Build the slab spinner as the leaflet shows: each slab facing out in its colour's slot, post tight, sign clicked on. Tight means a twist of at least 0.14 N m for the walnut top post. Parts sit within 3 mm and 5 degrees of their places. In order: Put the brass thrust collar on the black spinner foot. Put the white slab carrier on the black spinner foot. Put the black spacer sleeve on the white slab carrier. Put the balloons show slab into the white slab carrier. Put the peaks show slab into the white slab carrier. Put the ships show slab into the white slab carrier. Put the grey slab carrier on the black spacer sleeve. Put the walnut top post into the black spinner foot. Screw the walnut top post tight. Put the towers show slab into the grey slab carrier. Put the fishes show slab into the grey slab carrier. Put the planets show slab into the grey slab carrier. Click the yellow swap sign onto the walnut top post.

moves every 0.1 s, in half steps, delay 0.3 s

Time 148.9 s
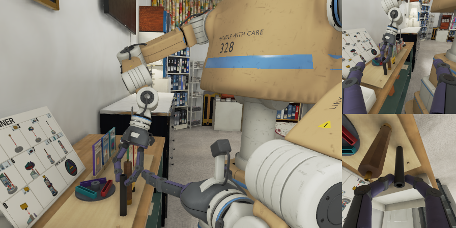C511 R470576410476591465582500443016t500484646i500516647e465492482 L509546358470507595595498530126t500575646i500426647e569496324

R501446502
R501440502
R496432508500504500500
R490424520502510499500e483450497
R476442546502520499500e480444514
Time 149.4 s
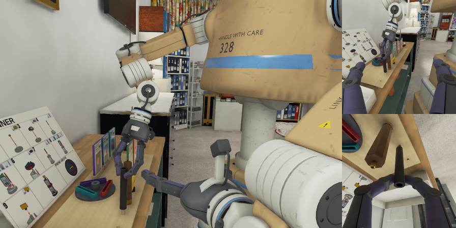C511 R470570410476590465582500443012t500486645i500515646e463489482 L509546358470507595595498530126t500575646i500426647e569496324

R456488576501532502500e484468543
R445520595501540502500
R443528599502542499500
R447524602502540499500
R451518606500540500500
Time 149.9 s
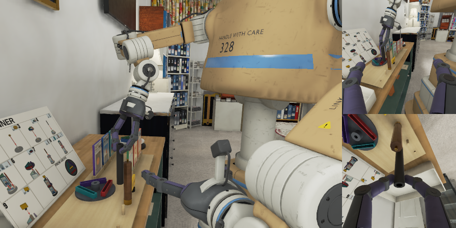C511 R464557419471590469573500432012t500486645i500515646e459479486 L510546358470507595595498530126t500575646i500426647e568496324

R461510607501536502500
R469502608501532502500
R477492612500528500500
R485482614500524500500
R494474615500518500500
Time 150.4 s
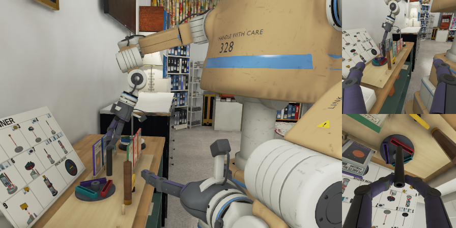C511 R449563448462591482543500410012t500486645i500515646e460480509 L509546359470507595595498530126t500575646i500426647e569496324

R499468616500514500500
R504464613501514502500
R506464609501512502500
R507462610500512500500
R508460612502512499500
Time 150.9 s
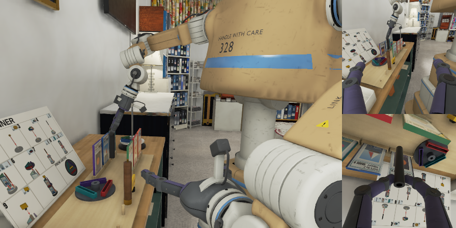C511 R445558479459591490524500403012t500486645i500515646e471473537 L509546359470507595595498530126t500575646i500426647e568496324

R508462612502510499500
R507460613500512500500e600456554
R507458610500516500500e598466541
R508454607500522500500
R504446605500530500500
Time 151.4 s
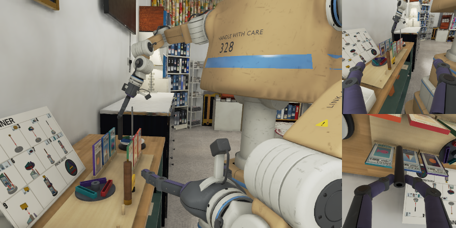C511 R447549510458591495513501401012t500486645i500515646e494459559 L509546359470507595595498530126t500575646i500426647e568496324

R500440600500542500500
R496434594500556500500
R493424586503572500500
R490420579503580500500e466466487
R488422570502582499500e449448477
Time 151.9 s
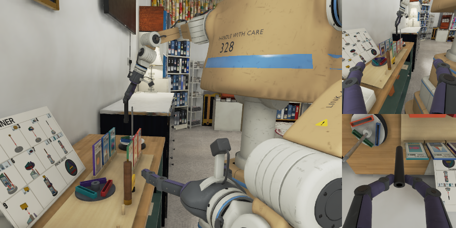C511 R447536539458591505488500401012t500486645i500515646e516451566 L509546359470507595595498530126t500575646i500426647e568496324

R496444560502568499500e458448476
R508488546503540500500e484462484
R516510533501516502500e503480493
Re503490498
R507498503
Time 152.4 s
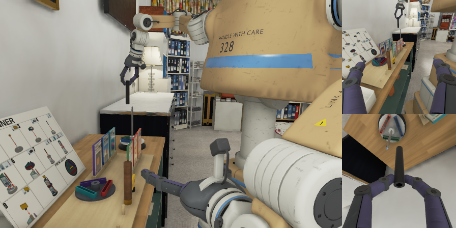C511 R445517560471591530429500430012t500486645i500515646e511440562 L509546359470507595595498530126t500575646i500426647e568496324

hold
hold
hold
hold
R503496498
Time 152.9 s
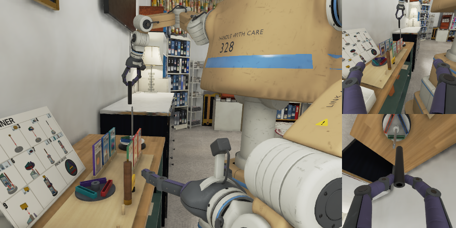C511 R447519565473591532424500435012t500486645i500515646e512436561 L509546359470507595595498530126t500575646i500426647e568496324

R505496497
hold
hold
hold
R512498514
R520502528500500503500
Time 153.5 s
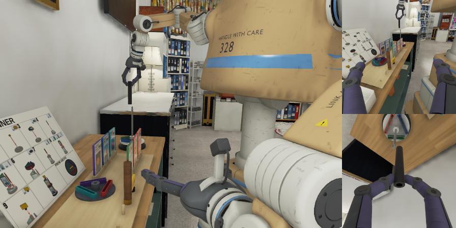C511 R447519564473591532424500435012t500486645i500515646e512436561 L509546359470507595595498530126t500575646i500426647e568496324

R519508523
R511512512
R505512504
R502512499
R503512498
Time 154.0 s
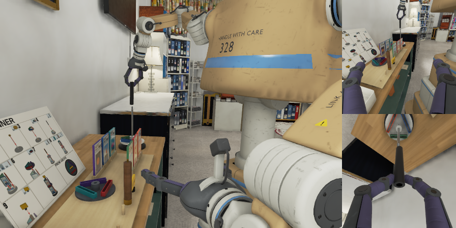C511 R449520568472591532424499435012t500486645i500515646e516436562 L509546359470507595595498530126t500575646i500426647e568496324

R504510499
hold
hold
hold
R503522498
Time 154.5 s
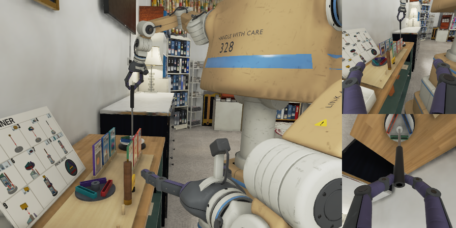C511 R449524569472590532424499435012t500486645i500515646e515437562 L509546359470507595595498530126t500575646i500426647e568496324

R503546498
R503560500
R503564500
R504568499
R504568499
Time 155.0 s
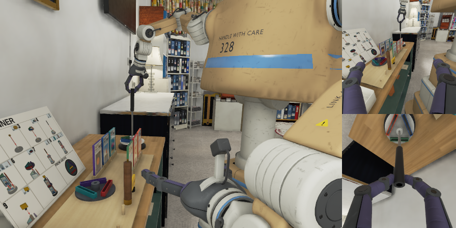C511 R449530569472591532424499435012t500486645i500515646e513439563 L509546359470507595595498530126t500575646i500426647e568496324

R504566499
R504566499
R503564498
R503558498
R504540499
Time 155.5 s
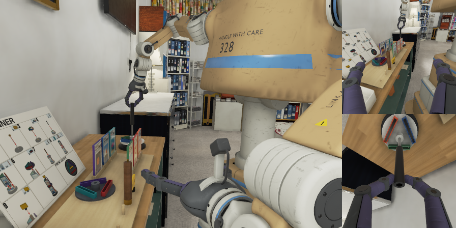C511 R449549569472590532424499435012t500486645i500515646e505447562 L509546359470507595595498530126t500575646i500426647e568496324

R504522499
R504508499
R504500499
hold
hold
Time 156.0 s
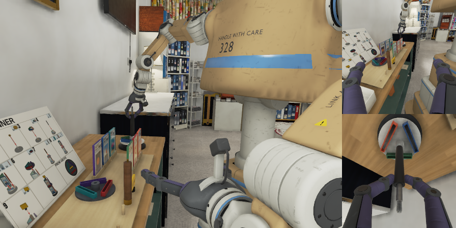C511 R449563569472590532424499435012t500486645i500515646e499453561 L509546359470507595595498530126t500575646i500426647e568496324

Rt500510496i500484494
Rt500501500i500499500
Rt500498500i500502500
Rt500496500i500504500
Rt500492500i500507500
Rt500491500i500508500
Rt500494500i500505500
Rt500498500
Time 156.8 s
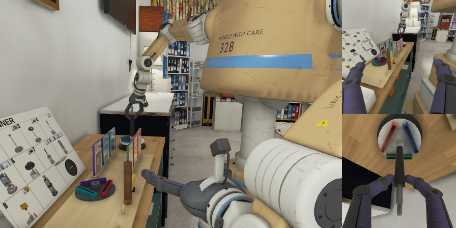C511 R449564569472591532424499435019t500482646i500518646e498454561 L509546359470507595595498530126t500575646i500426647e568496324

hold
hold
R510466490
R518438480500496500500
R524436468498474497500e548460512
R529450458495450493500e555462512
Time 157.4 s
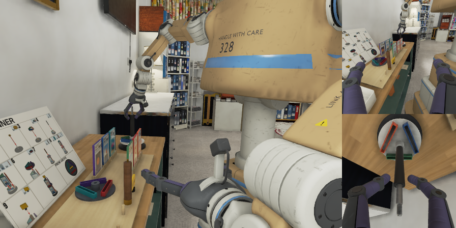C511 R450563569472591532424499435032t500475646i500524647e498454561 L509546359470507595595498530126t500575646i500426647e568496324

R528472453494430492500
R522494455495416489500
R518504456495410486500
R518504456497410485500
R518504453498408487500
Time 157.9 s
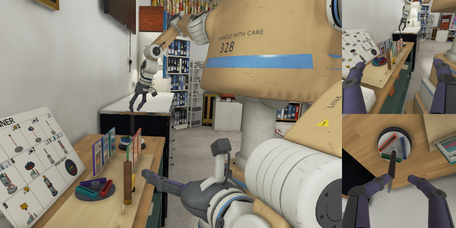C511 R455551558466593516456500410032t500475646i500524647e511444563 L510546359470507595595498530126t500575646i500426647e568496324

R517502451501406487500
R517504448504406488500
R518504446506404488500e465514493
R518504446509402489500e463518492
R518504446511402492500e457522489
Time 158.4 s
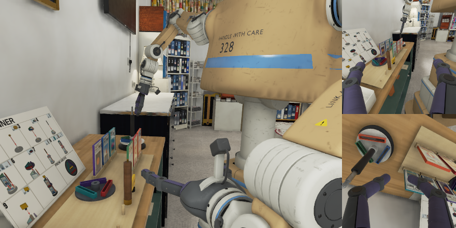C511 R460553545477597490540500408032t500475646i500524647e510441562 L509546359470507595595498530126t500575646i500426647e568496324

R519510444513402494500e454530486
R518514446514406495500e454538486
R512532465510438497500
R508546484504472499500
R507532495501490502500
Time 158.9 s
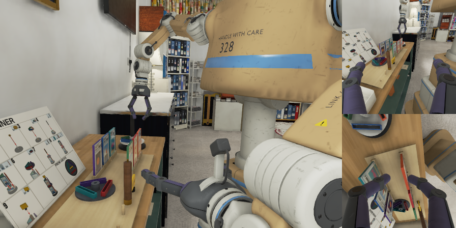C511 R464556530497599488597500476032t500475646i500524647e500445560 L509546359470507595595498530126t500575646i500426647e568496324

R503508500501498502500
hold
hold
R503512498t500504500i500495500
R503528498
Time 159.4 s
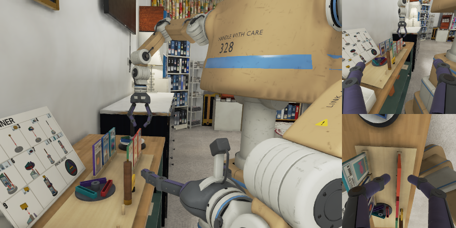C511 R465563527500600491600500497032t500475646i500524647e493453558 L509546359470507595595498530126t500575646i500426647e568496324

R503532498500502500500t500504500i500495500
R503528500t500503499i500495498
R503514500t500510497i500486495
R504502499t500503499i500494498
Rt500508497i500488496
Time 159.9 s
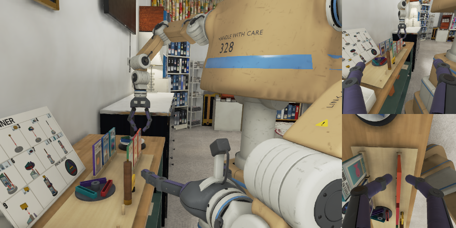C511 R465569526500600491600500496023t500480646i500519647e491456557 L509546359470507595595498530126t500575646i500426647e568496324

Rt500495502i500507503
hold
Rt500494503i500511504
Rt500498501i500505502
Ri500502500
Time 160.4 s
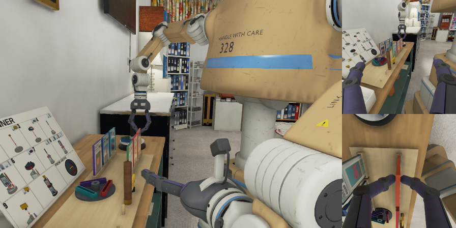C511 R465571526500600491600500496010t500485644i500512644e491458557 L509546359470507595595498530126t500575646i500426647e568496324

hold
Rt500505500i500494500
Ri500495500
Rt500505500i500495500
Rt500505500i500494500
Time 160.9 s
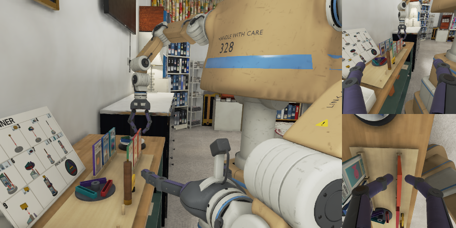C511 R465571526500600491600500496021t500481646i500519646e491458557 L509546359470507595595498530126t500575646i500426647e568496324

Rt500505500i500495500
Rt500505500i500495500
Rt500501500i500497500
Rt500509496i500486494
Rt500521488i500469481
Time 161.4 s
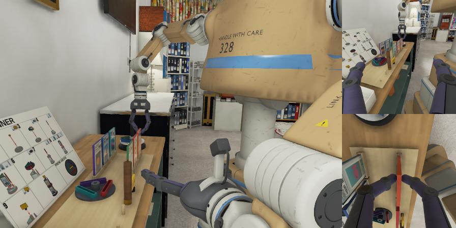C511 R465571526500600491600500496006t500489646i500511647e491458557 L509546359470507595595498530126t500575646i500426647e568496324

Rt500531479i500457467
R503490500t500531479i500458467
R503470500i500457467
R502446499t500530481
R503426498
R504412499
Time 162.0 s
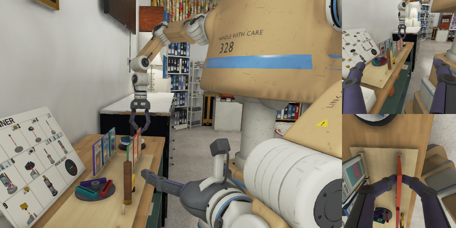C511 R465570526500600491600500496001t500492645i500509646e491457557 L509546359470507595595498530126t500575646i500426647e568496324

R503394500
R501384504e542448507
R499384520499496498500e549450507
R496392540496494498500
R492410567495492496500
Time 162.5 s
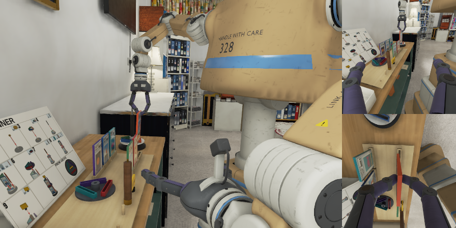C511 R465546526499600492600500496001t500492645i500509646e499444559 L509546359470507595595498530126t500575646i500426647e568496324

R486422591495488496500
R485430599495486496500
R485432599497488495500
R485432599498488497500
R486438601496486498500
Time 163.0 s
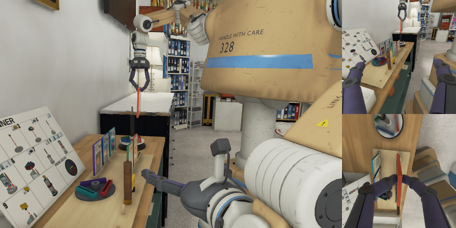C511 R463522543502599488600499504001t500492645i500509646e511431559 L509546359470507595595498530126t500575646i500426647e568496324

R485452604496486498500
R485482596498488497500
R489538571499490498500
R497588541500494500500
R503614518
